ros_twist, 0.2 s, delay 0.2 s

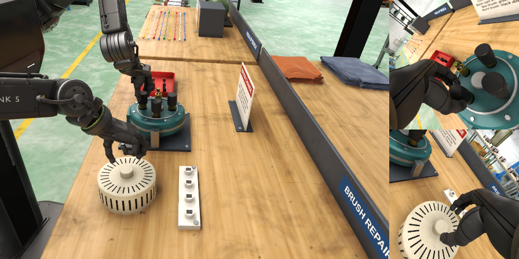R 507 -173 999, 0 0 -100, 82 58 0, 46, tips 12 10 104, 20 68 105, 6 69 105, -9 33 56, -18 32 50. L 453 104 1012, 0 0 -100, -16 -99 0, 27, tips 12 -16 104, 20 -56 105, 6 -56 106, -9 -34 55, -18 -33 50. Base. Camera 731 -655 1435, -12 82 -56, 98 19 7

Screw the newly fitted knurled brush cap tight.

right_twist: {linear: {x: 0.001, y: 0.002, z: 0.000}, angular: {x: 0.00, y: 0.00, z: 0.00}}
right_gripper: {position: 0.046}
right_thumb: {thumb_x: 0.000, thumb_y: 0.000, thumb_z: 0.000}
right_index: {index_x: 0.000, index_y: 0.000, index_z: 0.000}
right_middle: {middle_x: 0.000, middle_y: 0.000, middle_z: 0.000}
right_ring: {ring_x: 0.000, ring_y: 0.000, ring_z: 0.000}
right_little: {little_x: 0.000, little_y: 0.000, little_z: 0.000}
left_twist: {linear: {x: 0.002, y: -0.002, z: -0.001}, angular: {x: -0.02, y: -0.01, z: -2.08}}
left_gripper: {position: 0.008}
left_thumb: {thumb_x: 0.011, thumb_y: -0.111, thumb_z: -0.038}
left_index: {index_x: -0.009, index_y: 0.045, index_z: -0.020}
left_middle: {middle_x: -0.005, middle_y: 0.057, middle_z: -0.026}
left_ring: {ring_x: 0.000, ring_y: 0.000, ring_z: -0.010}
left_little: {little_x: 0.000, little_y: 0.003, little_z: -0.008}
cmd_vel: {linear: {x: 0.000, y: 0.000}, angular: {z: 0.00}}
